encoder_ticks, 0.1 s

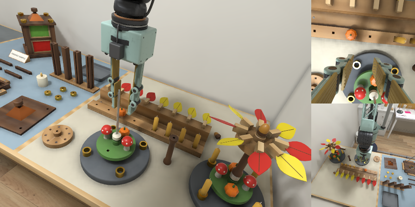R joints -2 31 106 0 44 5, 757 26 128, -1 0 -100, -4 -100 0, 46. Torso joints 18. Camera 303 -232 512, 77 26 -58, 42 -90 15
2024,2403,3249,2045,2545,2100,46,18

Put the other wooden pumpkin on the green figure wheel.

2004,2444,3200,2049,2550,2102,46,18
